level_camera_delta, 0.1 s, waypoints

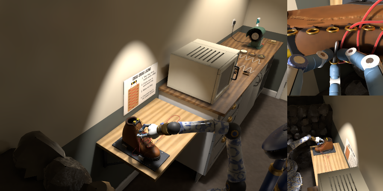R 33 1062 1200, -72 56 42, 10 68 -73, 14, tips 0 -12 147, 10 6 147, -18 11 147. Base. Camera 2038, 3 54 84, 100 -5 0

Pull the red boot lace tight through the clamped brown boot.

R500499499501501500499t500502500i498499500m500500500 B500500500
